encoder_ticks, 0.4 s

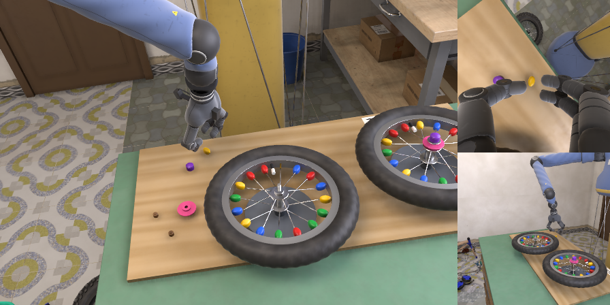R joints 83 42 -125 116 -65 -9 30, 481 -270 66, -25 -8 -96, -65 75 11, 23, tips 0 -24 158, 15 22 160, -15 22 160. Torso joints 878. Camera 1360 -312 789, -74 9 -67, 22 97 -11
2995,2525,625,3368,1309,1946,2389,23,0,-24,158,15,22,160,-15,22,160,878

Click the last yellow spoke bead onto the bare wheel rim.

2964,2580,632,3435,1366,1762,2092,22,0,-24,158,15,22,160,-15,21,159,878
